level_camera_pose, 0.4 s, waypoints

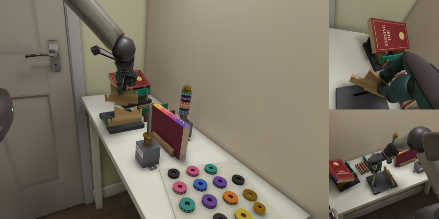R -159 290 814, -16 98 10, 11 -8 99, 1, tips 15 38 124, 24 53 126, 7 55 125, -10 43 55, -22 42 51. Camera 414, 3 40 91, 100 -8 0
R460572453484598510511492599001t500500500i500500500m500500500r500500500l500500500

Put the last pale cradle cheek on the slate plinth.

R457575453482598502476494597000t502514495i498492497m499495497l501500500
